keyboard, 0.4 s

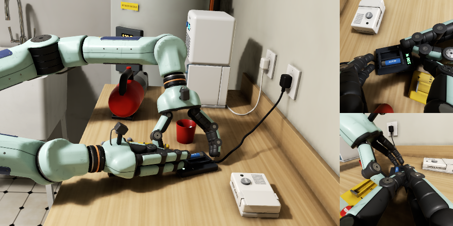R 28 415 737, 88 13 45, 44 11 -89, 0, tips 0 23 174, 15 29 192, -15 26 191. L 74 429 766, 23 83 -51, -95 8 -31, 120, tips 0 73 176, 15 -69 178, -15 -72 178. Camera 460, 2 38 92, 100 -6 0

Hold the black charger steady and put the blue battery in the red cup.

R> s1 thumb 0 5 -5 middle 0 1 0 L> x6 thumb 0 -1 0 middle 0 2 0
